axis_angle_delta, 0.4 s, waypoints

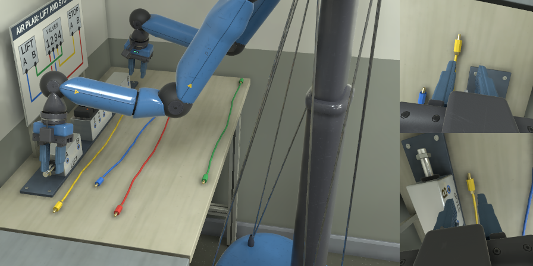R 609 -110 110, 20 -15 -97, -96 -20 -17, 34. L 492 530 106, -8 34 -94, 98 21 -1, 32. Base. Camera -397 1483 925, 37 -78 -50, -90 -43 0

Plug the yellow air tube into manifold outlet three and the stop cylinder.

right position: -0.2 0.3 -4.4; rotation: -0.54 0.04 0.84 1.0; gripper: 2.6
left position: -2.3 1.0 -4.2; rotation: -0.23 -0.33 0.92 1.2
base: 0.0 0.0 0.0
